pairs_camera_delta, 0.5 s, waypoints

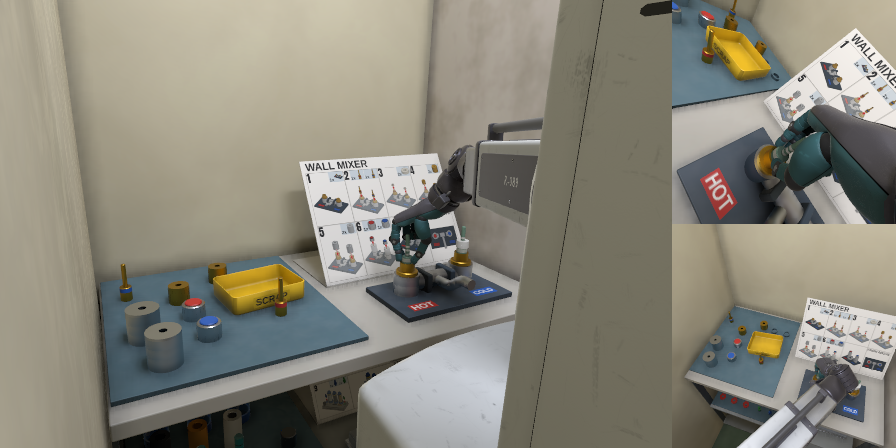R 153 69 985, -2 96 28, -79 -19 58, 16, tips 15 33 121, 23 64 122, 6 65 122, -9 30 73, -17 31 64. Base. Camera 433, 2 -96 -28

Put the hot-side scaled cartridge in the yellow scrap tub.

position x=-12 y=-37 z=-12 rotation rx=+0.0 ry=+1.1 rz=+0.3 grip=-15 thumb thumb_x=+1 thumb_y=+10 thumb_z=-3 index index_x=-1 index_y=-4 index_z=-1 middle middle_x=+0 middle_y=-7 middle_z=-2 ring ring_x=+0 ring_y=-2 ring_z=-7 little little_x=+0 little_y=-1 little_z=-6 | base forward=+0 left=+0 turn_left=+0.0
